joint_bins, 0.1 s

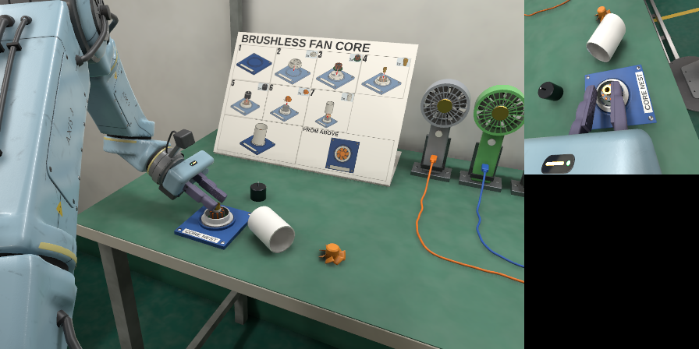R joints -37 54 -5 87 -75 103 -66, 540 159 48, -2 -88 -47, -100 1 2, 22. Torso joints 429. Camera 23 -191 421, 80 39 -46, 44 -90 0

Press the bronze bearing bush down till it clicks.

128 126 128 129 129 128 127 95 128
